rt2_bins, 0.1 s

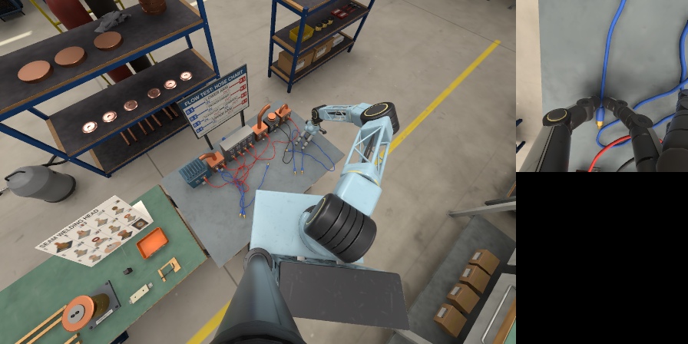R 813 -116 25, 0 0 -100, -81 58 0, 1, tips 0 -14 177, 30 124 157, 0 10 179, -30 125 157. Base. Head 5 68. Camera -3 209 1182, 38 4 -92, 10 -100 0

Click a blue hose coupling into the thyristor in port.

0 128 128 128 128 128 128 255 128 129 127 128 127 129 128 125 126 128 127 129 128 128 128 128 128
